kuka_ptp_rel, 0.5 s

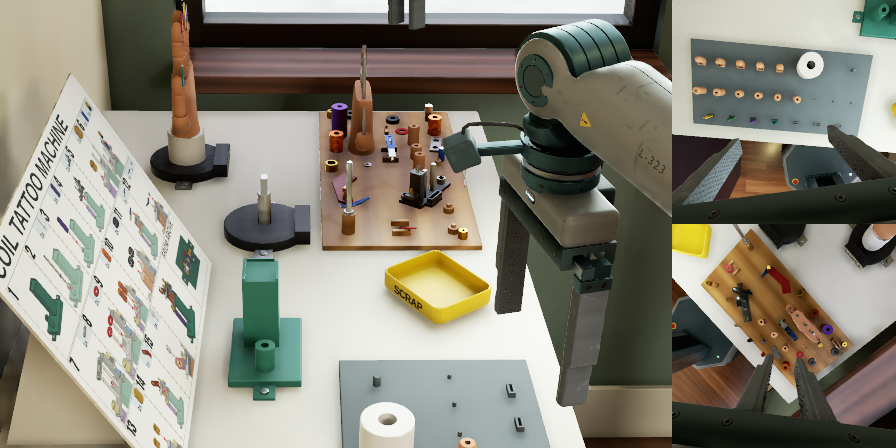R joints 23 94 -26 114 98 -84 -4, 415 -542 213, -1 11 -99, 43 -89 -10, 32. L joints 73 42 -72 118 81 -101 73, 528 194 179, 0 0 -100, 0 -100 0, 128. Torso joints 754. Base. Camera 914 925 767, -23 -83 -50, -97 25 1

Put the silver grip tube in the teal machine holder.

R: PTP_REL {A1 16.03, A2 -6.57, A3 -11.93, A4 1.71, A5 -2.81, A6 -5.46, A7 -9.27}
L: PTP_REL {A1 0.14, A2 0.04, A3 -0.19, A4 0.01, A5 0.06, A6 0.13, A7 0.02}
